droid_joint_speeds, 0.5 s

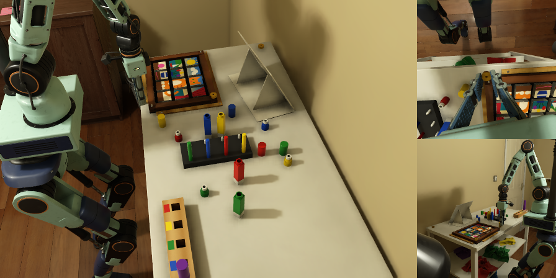R joints 9 20 39 143 -29 25 -137, 288 135 877, -1 1 -100, -21 98 1, 22. Torso joints 356. Base. Camera 385 -901 1730, 8 68 -73, 99 -17 -4

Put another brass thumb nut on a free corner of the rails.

[-0.05, 0.06, -0.06, -0.08, -0.06, 0.03, 0.03, 0.94, 0.000, 0.000, 0.000, 0.000]
